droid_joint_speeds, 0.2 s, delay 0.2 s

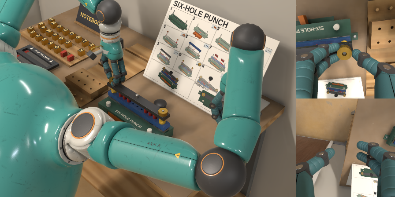R joints 151 112 -91 111 -66 112 109, 381 -413 213, 0 0 -100, -25 97 0, 40, tips 0 -29 146, 12 28 146, -12 28 146. L joints 155 54 -100 120 -58 71 170, 371 35 116, 0 0 -100, 15 99 0, 21, tips 0 20 145, 12 -19 147, -12 -18 147. Torso joints 348. Base. Camera -308 -796 909, 55 54 -64, 71 -71 1

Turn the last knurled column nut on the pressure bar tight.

[0.00, 0.00, 0.00, 0.00, 0.00, 0.01, 0.00, 0.68, 0.000, 0.000, 0.000, 0.000, 0.000, 0.000, 0.000, 0.000, 0.000, -0.30, 0.03, 0.37, -0.01, -0.16, 0.25, -1.80, 0.98, 0.000, -0.043, -0.023, 0.000, 0.041, -0.015, 0.000, 0.044, -0.016, -0.002, 0.000, 0.000, 0.00]
